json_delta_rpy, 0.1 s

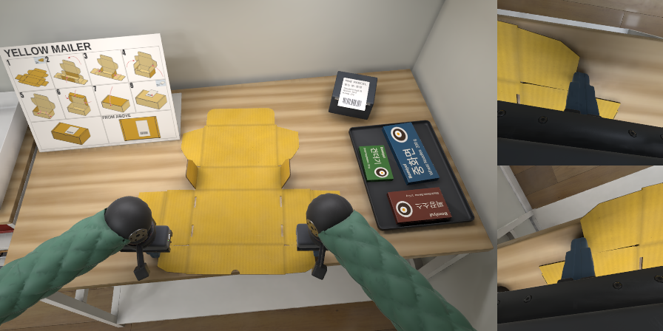R 522 -528 15, 0 -2 -100, 23 97 -2, 0. L 611 -143 14, 0 3 -100, 23 97 3, 0. Base. Camera 298 -343 832, 52 -8 -85, -22 -97 -4

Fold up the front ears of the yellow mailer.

{"right": {"position": {"x": -0.1, "y": 0.3, "z": 4.5}, "rotation": {"roll": 2.5, "pitch": -0.6, "yaw": 0.0}}, "left": {"position": {"x": 0.0, "y": 0.1, "z": 3.4}, "rotation": {"roll": -2.6, "pitch": 0.6, "yaw": 0.0}}}
